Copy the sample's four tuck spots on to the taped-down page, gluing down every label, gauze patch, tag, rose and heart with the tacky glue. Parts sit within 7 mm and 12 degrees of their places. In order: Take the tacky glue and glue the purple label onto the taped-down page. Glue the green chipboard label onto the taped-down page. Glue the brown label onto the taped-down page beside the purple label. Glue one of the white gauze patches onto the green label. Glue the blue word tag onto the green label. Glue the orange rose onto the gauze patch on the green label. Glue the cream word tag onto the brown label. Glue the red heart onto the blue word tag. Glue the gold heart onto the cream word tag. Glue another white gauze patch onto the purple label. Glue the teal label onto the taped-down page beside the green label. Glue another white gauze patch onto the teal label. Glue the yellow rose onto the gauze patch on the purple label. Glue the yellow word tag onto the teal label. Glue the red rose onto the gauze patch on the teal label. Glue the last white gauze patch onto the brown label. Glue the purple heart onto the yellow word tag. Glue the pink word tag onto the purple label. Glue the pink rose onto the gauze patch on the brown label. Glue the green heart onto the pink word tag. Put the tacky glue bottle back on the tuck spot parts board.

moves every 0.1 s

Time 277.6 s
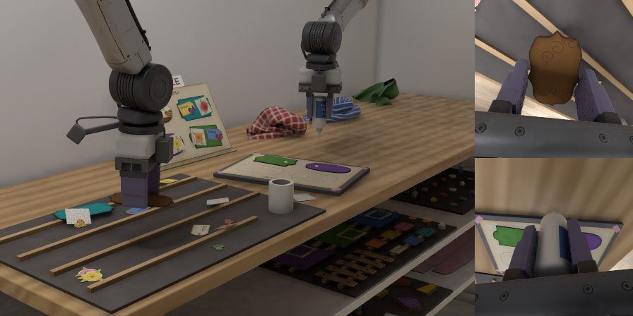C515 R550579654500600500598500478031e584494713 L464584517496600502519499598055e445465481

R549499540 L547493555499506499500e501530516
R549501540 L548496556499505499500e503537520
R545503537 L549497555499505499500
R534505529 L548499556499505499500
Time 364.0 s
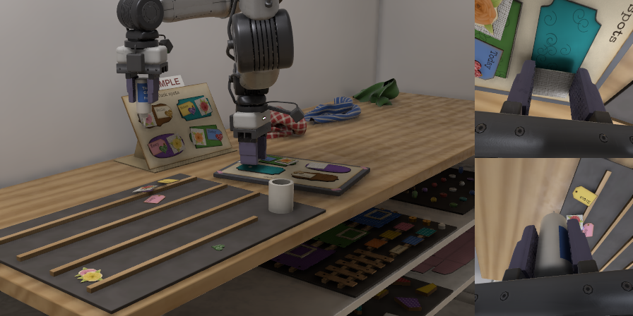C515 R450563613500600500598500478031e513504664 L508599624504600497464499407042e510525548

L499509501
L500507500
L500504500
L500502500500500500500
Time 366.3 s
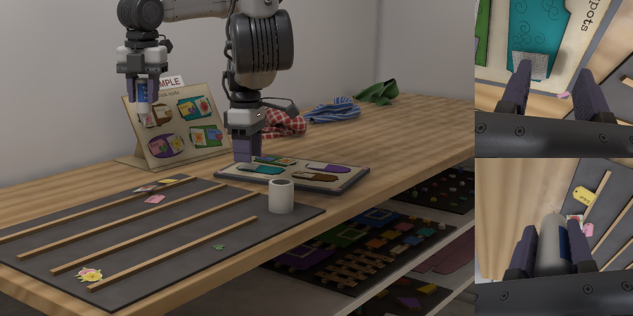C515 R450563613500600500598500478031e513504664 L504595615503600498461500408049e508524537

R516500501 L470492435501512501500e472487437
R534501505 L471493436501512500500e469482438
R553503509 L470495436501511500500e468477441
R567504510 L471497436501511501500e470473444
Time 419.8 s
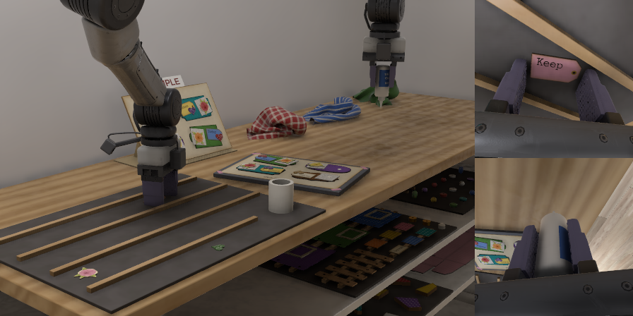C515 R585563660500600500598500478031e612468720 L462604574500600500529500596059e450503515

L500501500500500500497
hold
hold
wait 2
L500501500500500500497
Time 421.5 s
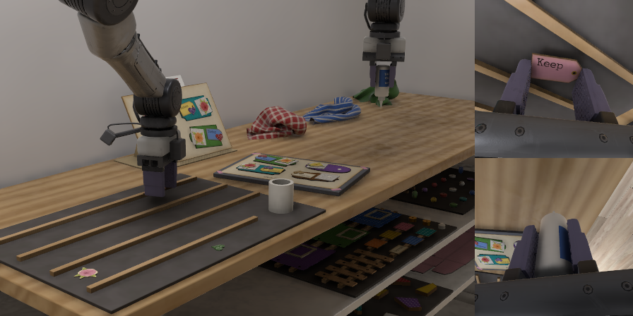C515 R585563660500600500598500478031e612468720 L463599574500600500529500596050e449501513

L500491500
hold
hold
hold
L508494504500495500500
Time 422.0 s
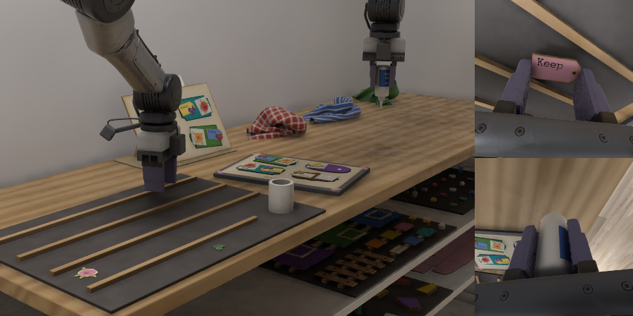C515 R585563660500600500598500478031e612468720 L462598574500600500529500596050e448499512

L520488510500489500500
L539487520500482500500
L553489527500476500500
L561492532500473500500
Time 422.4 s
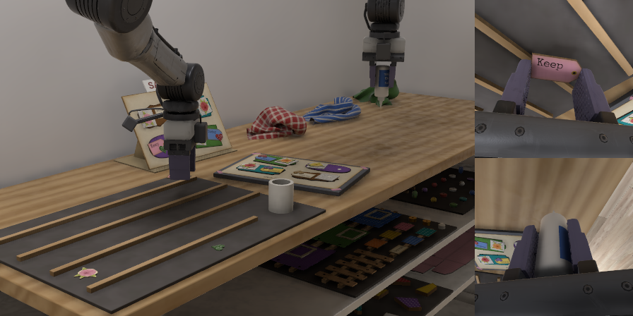C515 R585563660500600500598500478031e612468720 L476593581500600500506500600050e455505514

L561494532500473500500
L561497532500473500500
L562498532500473500500
L562500532500473500500
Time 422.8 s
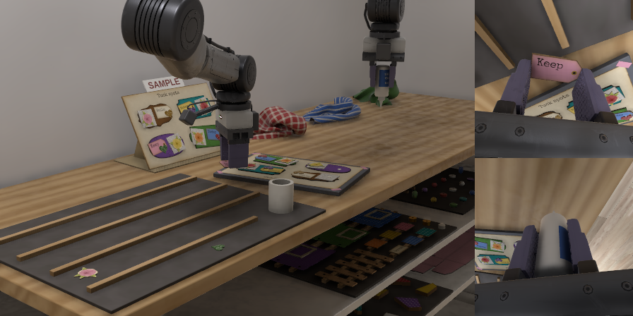C515 R585563660500600500598500478031e612468720 L501591594500600500468500595050e474517522

L562500532500473500500
L561502531500473500500
L561503531500473500500
L561505531500473500500
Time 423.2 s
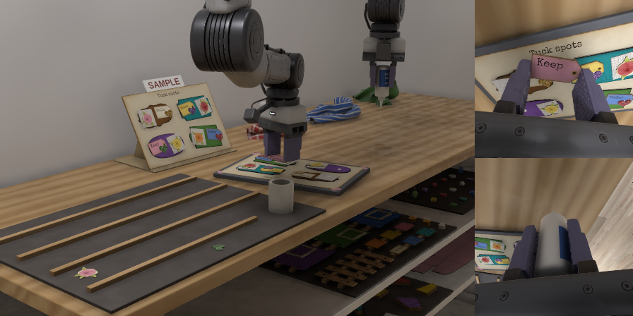C515 R585563660500600500598500478031e612468720 L526592607500600500434500575050e499524533

L561506532500472500500
L559510531500473500500
L555512528500475500500
L540514520500481500500
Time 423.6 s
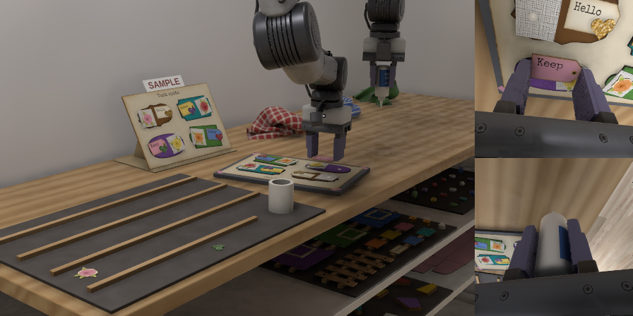C515 R585563660500600500598500478031e612468720 L550596619500600499411501546050e523522547

L524514512501487500500
L508513504
L502510501500498500500
L499507500
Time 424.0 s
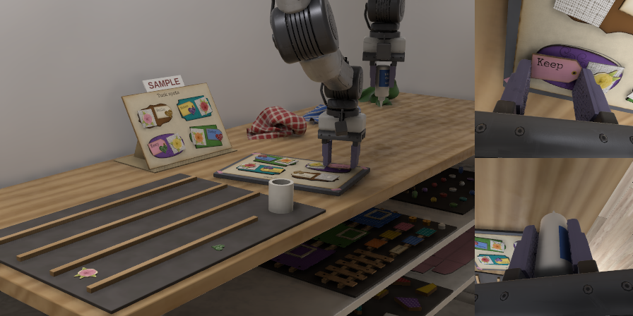C515 R585563660500600500598500478031e612468720 L556601622500600500406500535050e529521554

L499504501
L499502500
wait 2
L500500500500500500500
hold
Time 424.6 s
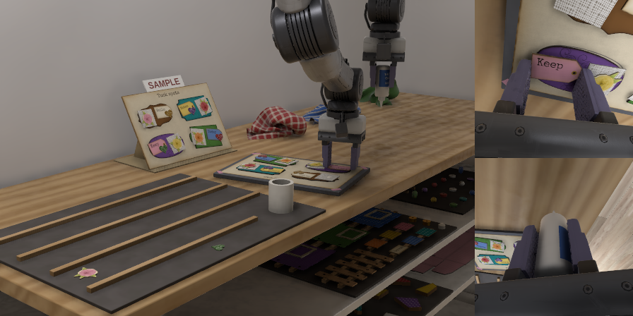C515 R585563660500600500598500478031e612468720 L556602623499600500406500534050e529521554

hold
hold
L500500500500500500507
hold
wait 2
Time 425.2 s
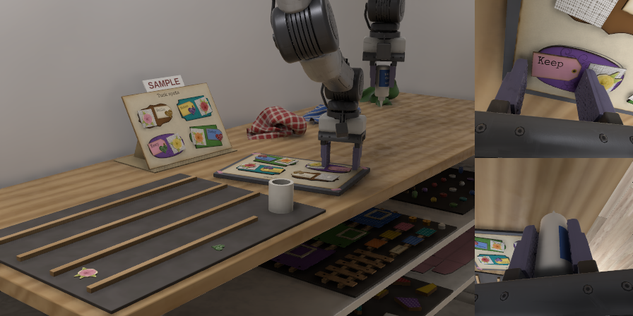C515 R585563660500600500598500478031e612468720 L557602623500600500406500534056e529521554

L499499500
L499494500
L498488497500502499500
L493483491500505499500
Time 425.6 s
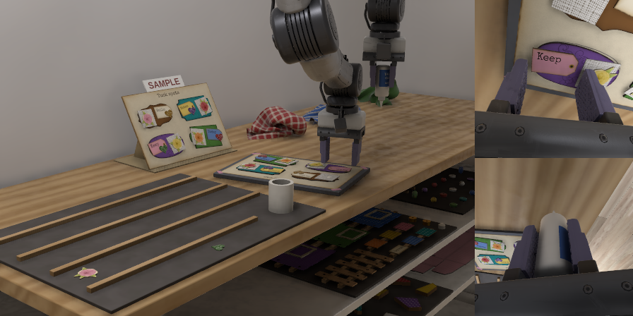C515 R585563660500600500598500478031e612468720 L556598622500600500407500536057e529521552

L483480479500510500500
L468480463500515501500
L458482449500519500500
L452486442500521500500
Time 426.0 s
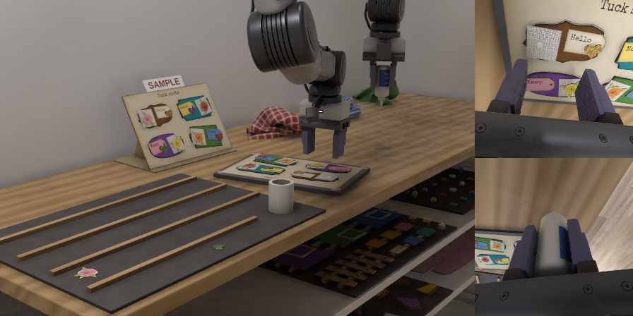C515 R585563660500600500598500478031e612468720 L543590606500600500417500555057e518522535

L451489442500521500500
L451493442500521500500
L450494442500522500500
L450496441500522501500e440475454
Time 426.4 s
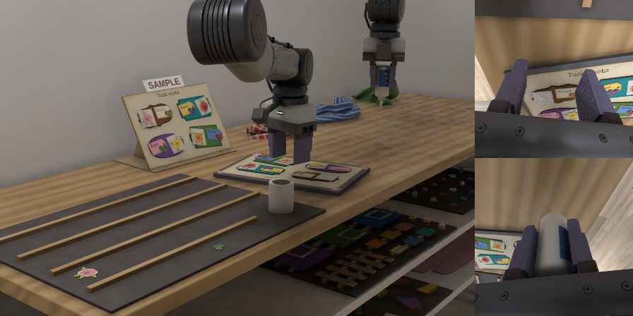C515 R585563660500600500598500478031e612468720 L523587583500600501437500578057e496517513

L450497441500521501500
L450498442499521500500
L451498442499521500500
L451499443500521500500
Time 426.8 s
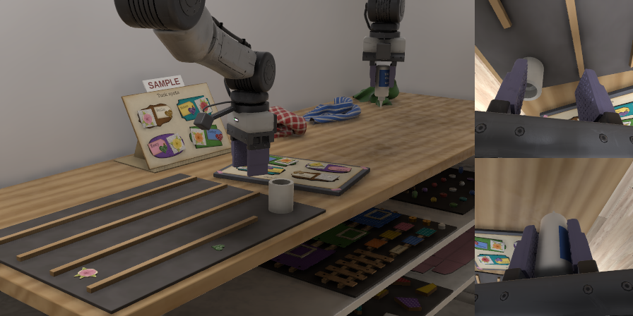C515 R585563660500600500598500478031e612468720 L503586559500600500463500593057e473503496

L452501442500520500500
L451501442500520500500
L451502442500521500500
L451503443500521500500
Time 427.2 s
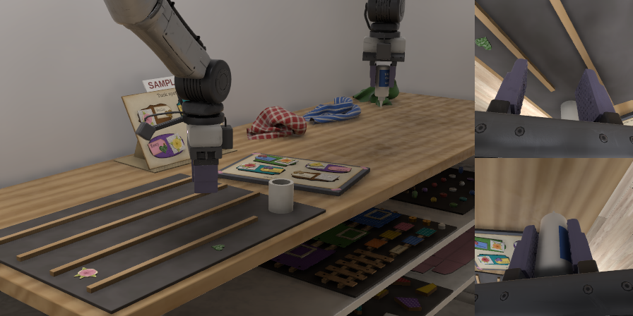C515 R585563660500600500598500478031e612468720 L483587535500600500491500600057e458484485

L452504443500521500500
L452505442500521500500
L451506442500521500500
L451508443499520500500
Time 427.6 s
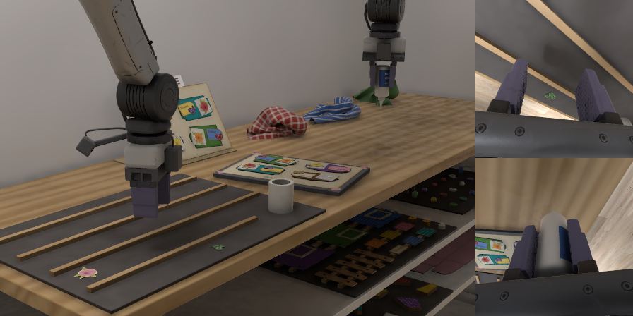C515 R585563660500600500598500478031e612468720 L463589512500600500521500598057e450470481

L452511444499520500500
L454515446500520500500
L460518453500518500500
L473519469500514500500
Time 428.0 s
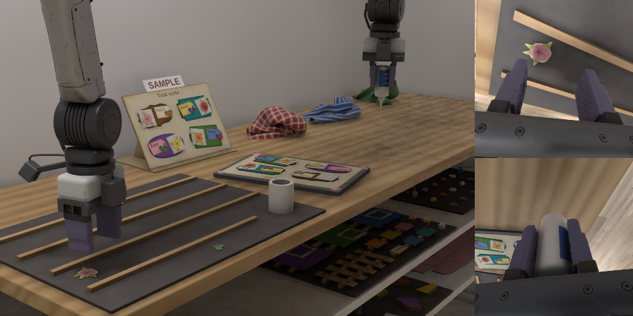C515 R585563660500600500598500478031e612468720 L445595491500600500546500589057e446467482

L486516484500509500500
L496509494
hold
hold
hold
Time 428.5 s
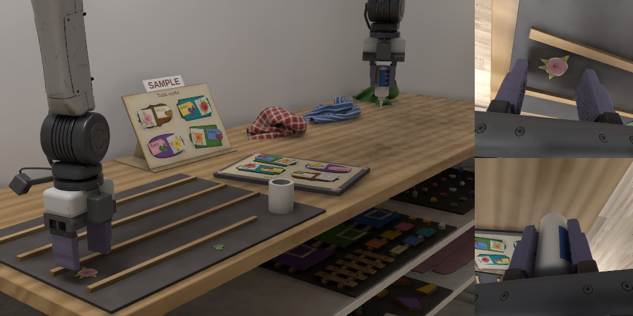C515 R585563660500600500598500478031e612468720 L443598488500600500551500586057e445470485

L501505500500499500494
L502510500
L503513500
L501512500
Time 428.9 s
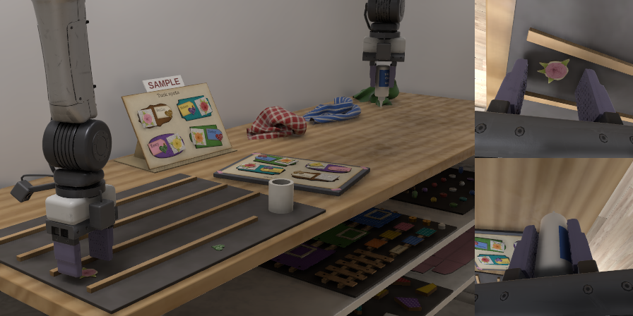C515 R585563660500600500598500478031e612468720 L444602488500600500550500587057e446474486

L499509500
L500507501500500500494
L500504500
hold
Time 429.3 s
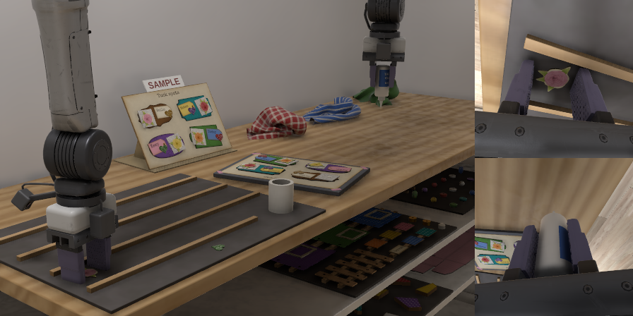C515 R585563660500600500598500478031e612468720 L444604488500600500550500587044e446476488

hold
L500501500500500500497
hold
L501501500500500500497
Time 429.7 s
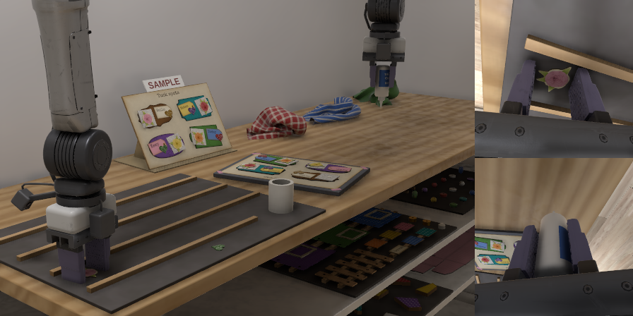C515 R585563660500600500598500478031e612468720 L444604488500600500550500587038e446476488

hold
L501501500500500500497
hold
L501501501500500500497
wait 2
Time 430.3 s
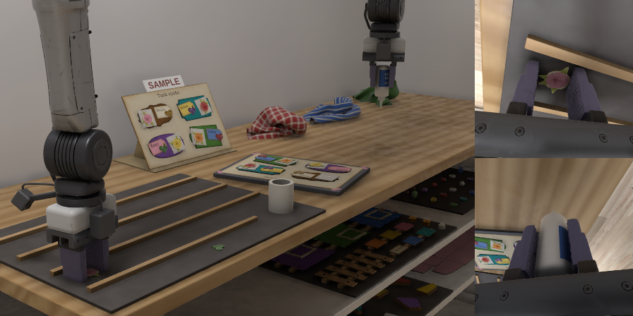C515 R585563660500600500598500478031e612468720 L444604488500600500550500587035e446476488

L501496500
L501491500
L500484500
L499481500
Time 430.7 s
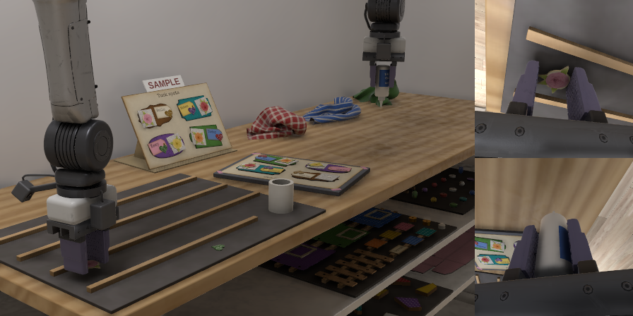C515 R585563660500600500598500478031e612468720 L444600488500600500550500587035e446473486

L499486500
hold
hold
hold
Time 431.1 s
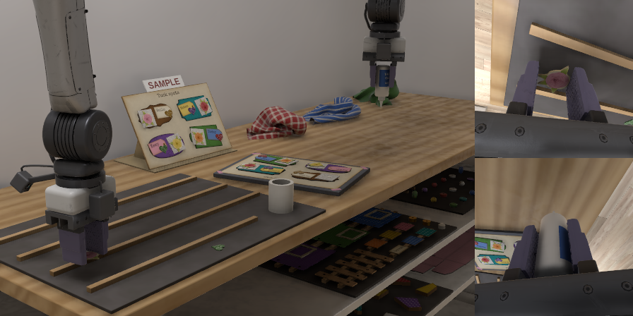C515 R585563660500600500598500478031e612468720 L444598488500600500550500587035e445470484

L505490506500495500500
L512479513500489500500
L527473528500481500500
L539475543500475500500
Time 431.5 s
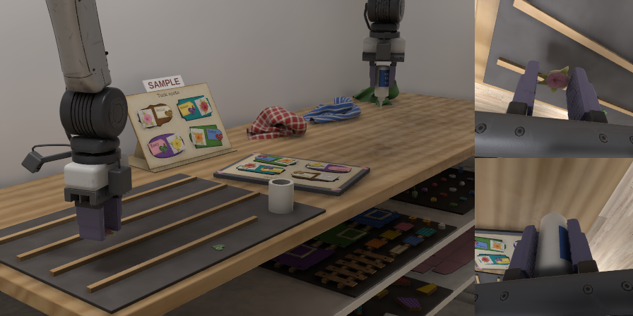C515 R585563660500600500598500478031e612468720 L451589496500600500533500595035e446464480

L548480554500472500500
L549485555500472500500
L550489556501472500500
L551492556501471500500
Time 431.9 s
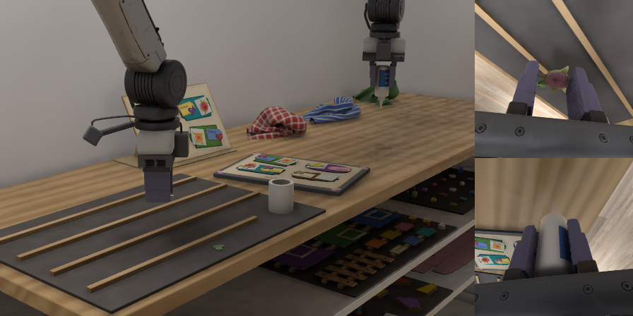C515 R585563660500600500598500478031e612468720 L471583519500600500493500600035e451467478

L551494557500471500500
L551496556500471500500
L551498557500472500500
L551500556500472500500
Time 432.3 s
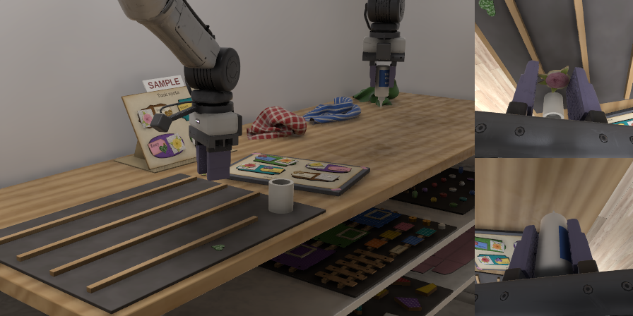C515 R585563660500600500598500478031e612468720 L492582541500600500454500589035e462483482

L551501557501472500500e542550523
L551502556501471500500
L551503556500472500500
L551505556500472500500
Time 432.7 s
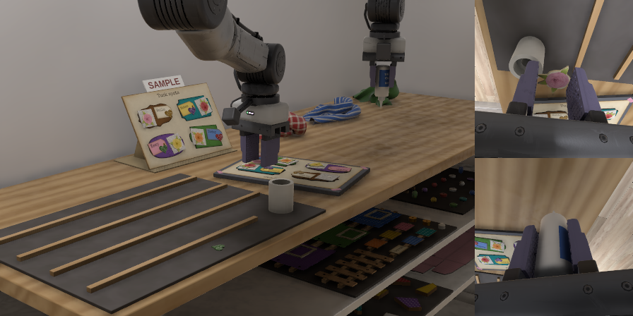C515 R585563660500600500598500478031e612468720 L513583565500600500423500564035e482503492

L551507556500472500500
L550509555500471500500
L550512555500471500500
L549516554500472500500
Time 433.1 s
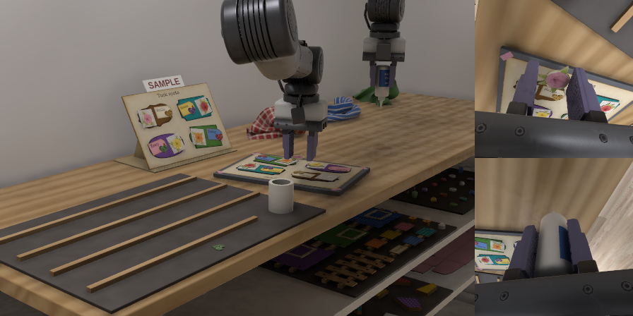C515 R585563660500600500598500478031e612468720 L533587587500600500404500527035e508516510

L547522551501473500500
L542526546501474500500
L529526531500480500500e529503540
L515523517500487500500
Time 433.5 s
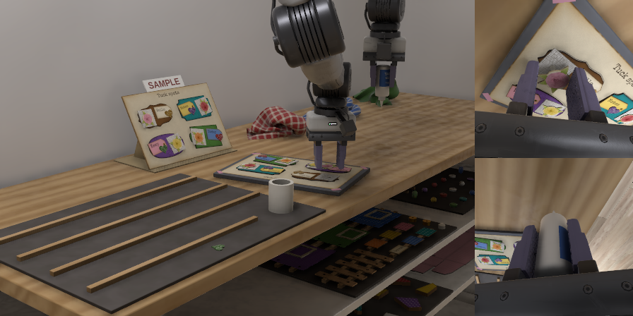C515 R585563660500600500598500478031e612468720 L548597603500600500400500495035e528519530

L503518505500494500500
L501512501
L500507500
L499504500501500500500
